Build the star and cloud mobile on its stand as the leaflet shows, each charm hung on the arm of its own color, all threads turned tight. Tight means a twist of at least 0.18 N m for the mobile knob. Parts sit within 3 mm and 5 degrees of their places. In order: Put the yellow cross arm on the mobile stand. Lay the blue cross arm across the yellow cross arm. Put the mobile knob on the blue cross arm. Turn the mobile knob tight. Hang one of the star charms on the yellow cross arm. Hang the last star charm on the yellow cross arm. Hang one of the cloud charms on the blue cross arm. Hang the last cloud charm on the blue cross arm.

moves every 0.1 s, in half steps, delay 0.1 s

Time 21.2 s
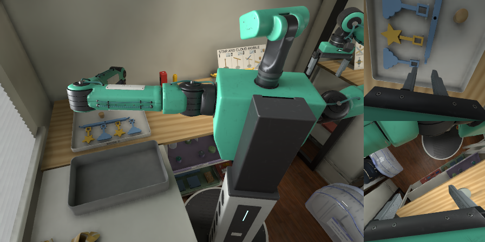C542 R644612454500600500400500508110e724596427 L408699502501600502467499594033e404618412

L410548474
L429544479
L449536487
L470526491
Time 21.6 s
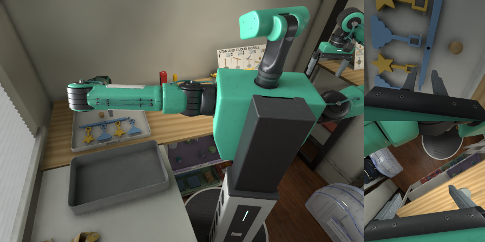C542 R644612454500600500400500508110e724597427 L390710498501600502467499594033e404618412

L485514494
L495504496
hold
hold
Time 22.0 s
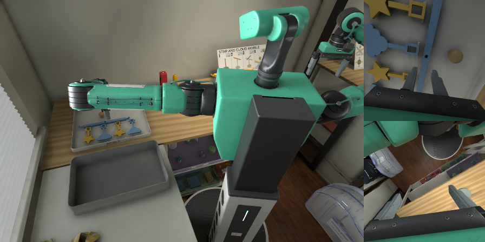C542 R644612454500600500400500508110e724597427 L386713497501600502467499594033e404618413

hold
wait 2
L504496500
L507496501
hold
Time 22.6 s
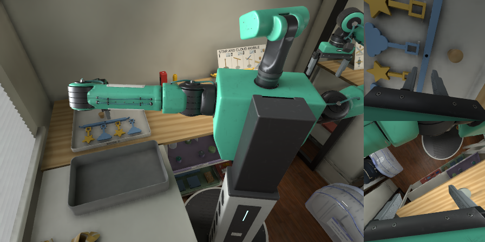C542 R644612454500600500400500508110e724597427 L387713497501600502467498594033e404618413

hold
hold
L501504497
L501510497
L502522499
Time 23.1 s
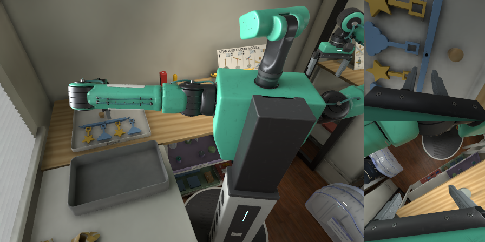C542 R644612454500600500400500508110e724596427 L387714497501600502467498594033e404618414

L502532499
L501536497501502502500
L501532497
L502524499
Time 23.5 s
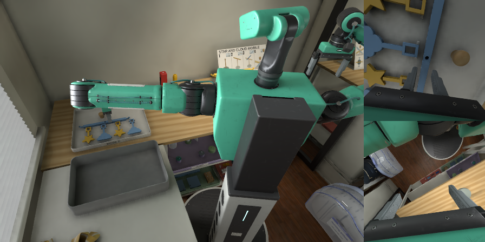C542 R644612454500600500400500508110e724597427 L387720497501600502468498595033e404619417

L502514499
L501504497
hold
hold
